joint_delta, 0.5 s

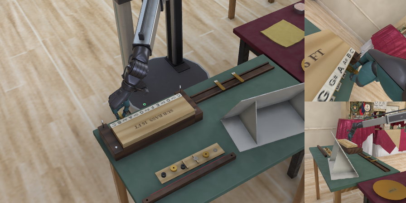R joints 40 76 250 -34 -56 65, 612 -564 74, 0 0 -100, 0 -100 0, 0, tips 15 36 122, 16 63 122, 7 33 70, -8 28 65, -17 31 56. Torso joints 696. Base. Camera 1743 -938 1334, -64 30 -71, 48 87 -7

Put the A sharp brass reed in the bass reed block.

R495501506499497504501t501514494i502485496m500500500r500500499l500500501 B500500500
